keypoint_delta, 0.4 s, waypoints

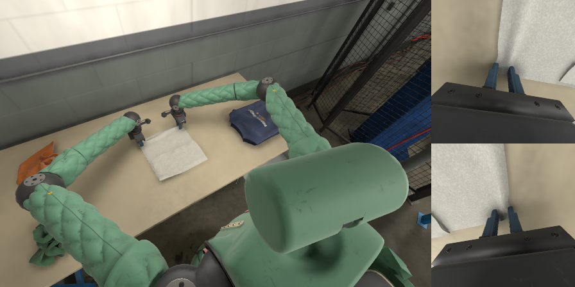R -147 1012 821, 0 100 0, -56 0 83, 21. L -362 1012 675, 0 100 0, 56 0 -83, 21. Base. Camera 1828, 7 82 57, 100 -9 0

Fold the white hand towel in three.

R503503497496501505504501493 L503503495496501507504501494 B500500500
